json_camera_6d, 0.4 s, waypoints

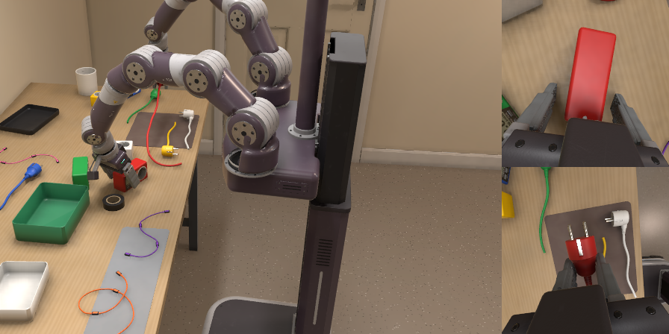R -317 -293 2012, -5 69 72, 100 5 2, 30. L -383 33 1719, 18 59 78, 86 30 -42, 81. Base. Camera 1766, 4 -86 -51
{"right": {"position": [-0.317, -0.293, 2.012], "rotation": [0.023, -0.724, 0.689, 0.998, 0.051, 0.021], "gripper": 0.030}, "left": {"position": [-0.383, 0.033, 1.719], "rotation": [0.483, -0.748, 0.455, 0.857, 0.297, -0.421], "gripper": 0.081}, "base": [0.000, 0.000, 0.000]}

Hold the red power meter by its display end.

{"right": {"position": [-0.312, -0.362, 1.940], "rotation": [0.002, -0.721, 0.693, 0.999, 0.033, 0.031], "gripper": 0.021}, "left": {"position": [-0.380, 0.043, 1.732], "rotation": [0.486, -0.748, 0.452, 0.856, 0.304, -0.418], "gripper": 0.041}, "base": [0.000, 0.000, 0.000]}
